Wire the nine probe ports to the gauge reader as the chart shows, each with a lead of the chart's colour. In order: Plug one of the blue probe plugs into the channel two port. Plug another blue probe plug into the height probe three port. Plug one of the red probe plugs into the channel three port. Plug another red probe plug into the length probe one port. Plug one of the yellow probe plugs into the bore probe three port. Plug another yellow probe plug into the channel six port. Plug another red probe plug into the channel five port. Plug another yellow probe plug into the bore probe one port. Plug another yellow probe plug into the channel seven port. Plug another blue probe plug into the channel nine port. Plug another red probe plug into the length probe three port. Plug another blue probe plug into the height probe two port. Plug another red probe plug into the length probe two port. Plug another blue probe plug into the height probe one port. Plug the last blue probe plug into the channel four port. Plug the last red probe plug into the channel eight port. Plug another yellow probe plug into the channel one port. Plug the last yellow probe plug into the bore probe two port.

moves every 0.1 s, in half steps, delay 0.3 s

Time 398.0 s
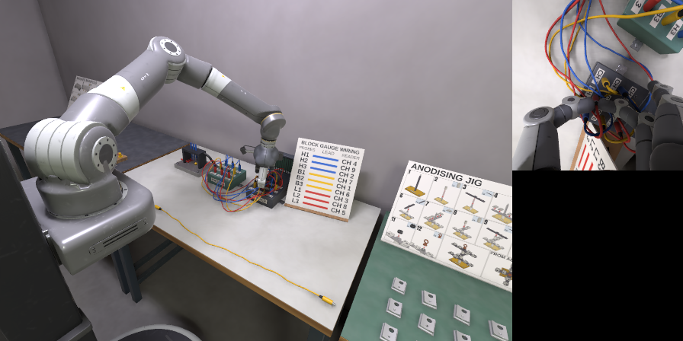C529 R513642484487599507514495599004t500483659i530594676m500511662r470596676e442525455

hold
hold
R499512498t500520487i500501500m500470478r500499500
R499518498t500521485m500469476
R499522498r500499501
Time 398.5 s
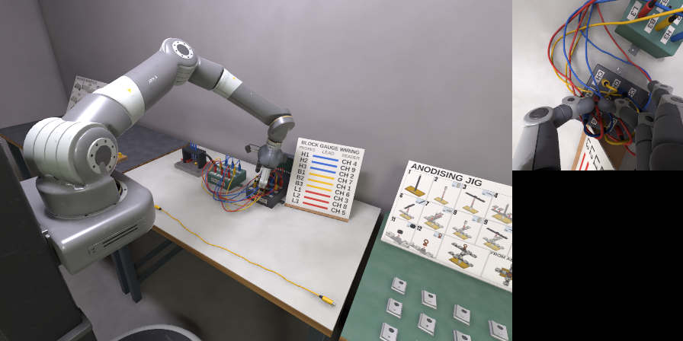C529 R513643484481598507514495599004t500483659i530594676m500511662r470596676e444525454

R499524498i500499500
hold
R499522498
hold
hold
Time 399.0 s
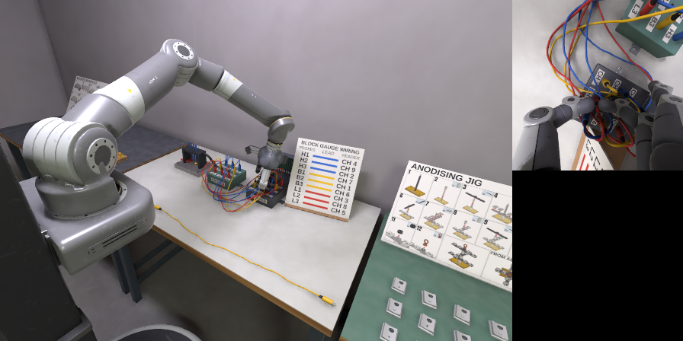C529 R513644484482598508514495599005t500483659i530595676m500511661r470597675e445526454

R497524497
R496528495
hold
hold
R497524497
